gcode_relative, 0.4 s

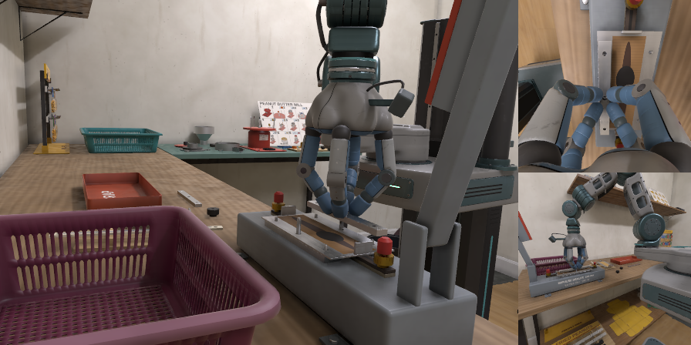R 468 252 106, 0 0 -100, 59 -81 0, 15, tips 0 -17 156, 17 0 155, 0 17 157, -17 0 156. Camera 871 664 230, -54 -83 -15, -84 54 3

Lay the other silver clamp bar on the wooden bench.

G91 G1 X0.1 Y0.2 Z8.9 A0.0 B0.0 C0.0 S0.0
M100 (thumb) 0.0 2.1 -1.9
M100 (index) -3.0 0.0 -2.9
M100 (middle) 0.0 -3.0 -3.0
M100 (ring) 3.0 0.0 -3.0
